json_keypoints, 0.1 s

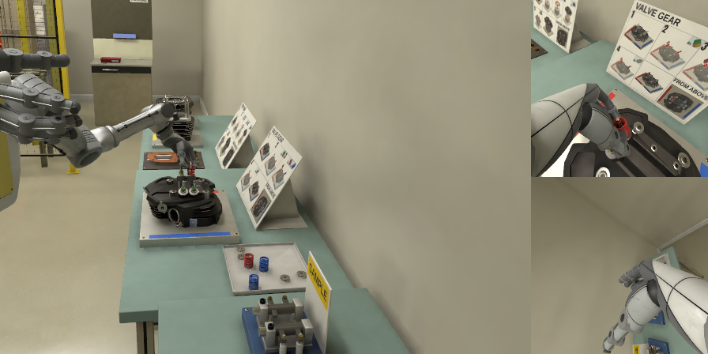R 528 -141 673, 67 74 -5, 66 -63 -40, 104, tips 9 -10 133, 25 112 135, 7 113 135, -11 113 131. L 71 907 162, 58 -33 -75, -5 -93 38, 13, tips 16 -31 122, 18 -70 123, 7 -49 69, -11 -46 61. Base. Camera 989 -608 790, -36 87 -35, 92 40 5
{"right": {"points": [447.6, -229.3, 678.6, 487.4, -101.7, 697.8, 569.5, -179.8, 648.1], "thumb": [8.8, -10.0, 133.1], "index": [24.9, 112.2, 134.9], "middle": [6.5, 112.7, 135.3], "ring": [-11.4, 113.1, 131.3]}, "left": {"points": [2.2, 947.4, 251.1, 70.5, 892.3, 167.7, 72.1, 922.4, 155.5], "thumb": [16.4, -30.5, 122.0], "index": [18.0, -70.0, 123.4], "middle": [7.1, -48.6, 69.0], "ring": [-10.9, -46.4, 60.9]}, "base": [0.0, 0.0, 0.000]}

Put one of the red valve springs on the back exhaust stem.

{"right": {"points": [447.9, -229.2, 678.4, 487.6, -101.7, 697.7, 569.8, -179.7, 648.1]}, "left": {"points": [1.8, 947.8, 249.8, 70.5, 898.5, 164.1, 71.5, 917.0, 156.6], "thumb": [15.5, -35.7, 120.6], "index": [18.9, -65.8, 121.9], "middle": [7.1, -47.8, 69.7], "ring": [-10.9, -45.6, 61.5]}}
